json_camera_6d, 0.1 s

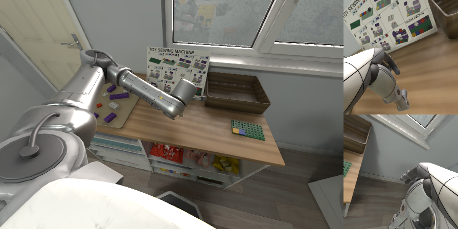R 595 112 282, 0 67 74, 63 -58 52, 104, tips 9 -10 133, 25 112 135, 7 113 135, -11 113 131. L 43 -23 642, 0 67 74, 16 73 -66, 25, tips 15 -22 122, 17 -79 124, 7 -47 80, -10 -44 71. Base. Head 24 48. Camera 533, 0 -67 -74
{"right": {"position": [0.595, 0.112, 0.282], "rotation": [-0.779, -0.465, 0.420, 0.627, -0.582, 0.519], "gripper": 0.104, "thumb": [0.009, -0.010, 0.133], "index": [0.025, 0.112, 0.135], "middle": [0.007, 0.113, 0.135], "ring": [-0.011, 0.113, 0.131]}, "left": {"position": [0.043, -0.023, 0.642], "rotation": [0.988, -0.116, 0.105, 0.157, 0.732, -0.663], "gripper": 0.025, "thumb": [0.015, -0.022, 0.122], "index": [0.017, -0.079, 0.124], "middle": [0.007, -0.047, 0.080], "ring": [-0.010, -0.044, 0.071]}, "base": [0.000, 0.000, 0.000], "head": [0.418, 0.837]}

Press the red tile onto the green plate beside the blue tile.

{"right": {"position": [0.595, 0.112, 0.282], "rotation": [-0.779, -0.464, 0.422, 0.627, -0.582, 0.518], "gripper": 0.104, "thumb": [0.009, -0.010, 0.133], "index": [0.025, 0.112, 0.135], "middle": [0.007, 0.113, 0.135], "ring": [-0.011, 0.113, 0.131]}, "left": {"position": [-0.010, -0.038, 0.650], "rotation": [0.974, -0.166, 0.152, 0.225, 0.722, -0.654], "gripper": 0.026, "thumb": [0.015, -0.021, 0.122], "index": [0.017, -0.079, 0.123], "middle": [0.007, -0.047, 0.080], "ring": [-0.010, -0.044, 0.072]}, "base": [0.000, 0.000, 0.000], "head": [0.418, 0.837]}
